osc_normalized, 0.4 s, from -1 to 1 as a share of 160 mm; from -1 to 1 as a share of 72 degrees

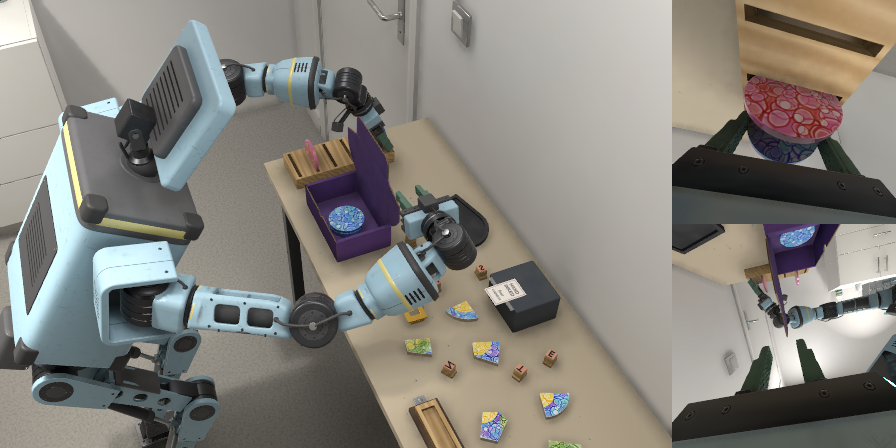R 664 -204 257, -2 98 -19, -100 -3 -3, 35. L 773 230 54, 43 -1 -90, -2 100 -2, 89. Base. Camera 138 -1341 1455, 21 67 -72, 94 -34 -4

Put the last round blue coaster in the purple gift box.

[-0.013, 0.232, -0.012, -0.001, 0.007, 0.000, 0.37, -0.006, -0.001, 0.288, 0.000, 0.000, 0.000, -0.54, 0.000, 0.000, 0.000]
